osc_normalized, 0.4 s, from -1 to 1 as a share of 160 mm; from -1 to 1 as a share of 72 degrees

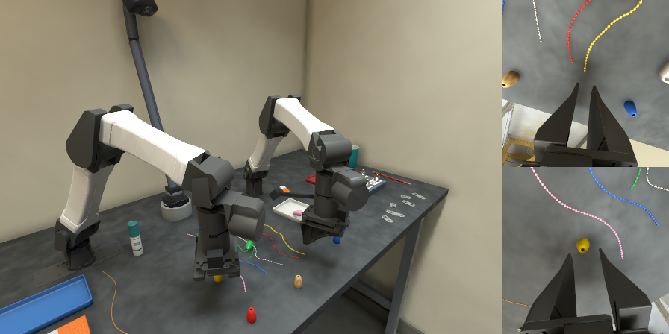R 357 -63 55, -10 7 -99, 56 83 0, 36. L 433 159 55, 1 2 -100, -27 96 1, 18. Camera 786 -318 476, -72 60 -36, 64 76 -2

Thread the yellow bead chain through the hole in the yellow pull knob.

[-0.013, 0.013, -0.034, 0.012, 0.006, -0.003, 0.04, 0.024, -0.009, -0.053, -0.005, -0.014, 0.000, 0.51]
